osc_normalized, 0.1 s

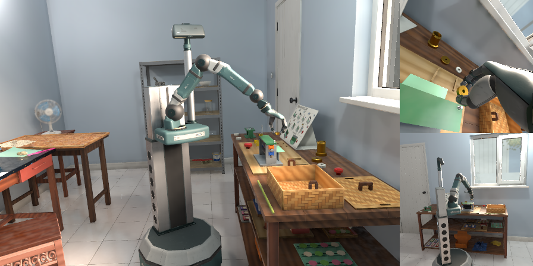R 478 440 202, 0 0 -100, 71 70 0, 22, tips 16 27 124, 24 64 125, 7 64 125. Base. Camera 1685 -710 543, -86 47 -20, 48 87 -5

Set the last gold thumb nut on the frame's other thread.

[0.012, -0.056, -0.023, 0.011, -0.002, -0.023, 0.84, 0.000, 0.000, 0.000, 0.000, 0.000, 0.000, 0.000, 0.000, 0.000, 0.000, 0.000, 0.000]
